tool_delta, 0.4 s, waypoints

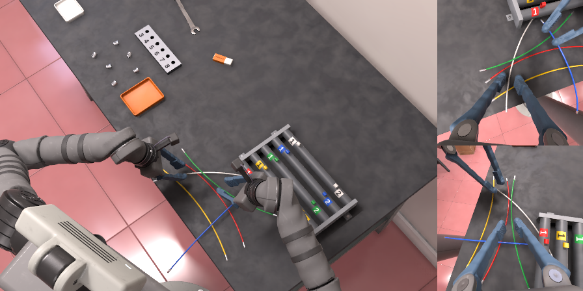R -63 1481 538, -53 77 37, 57 0 82, 20. L -197 1498 597, 45 89 7, 16 0 -99, 20. Camera 1539, -5 91 41, 100 6 0

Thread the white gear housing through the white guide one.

R490500513500500500500 L500500500
